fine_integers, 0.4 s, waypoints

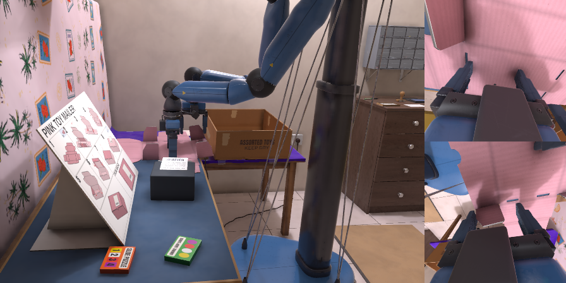R 406 -169 55, -1 0 -100, 100 -1 -1, 85. L 504 -19 24, 1 0 -100, -1 -100 0, 93. Base. Camera 593 1256 467, -18 -94 -30, -98 18 3
40599,-16862,5521,-22228,-22116,79,8549,50422,-1950,2390,31393,-121,135,9308,0,0,0

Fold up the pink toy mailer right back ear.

43481,-16999,7407,-22269,-22101,13,8410,50372,-1848,753,31437,-172,-59,9362,16,-34,2
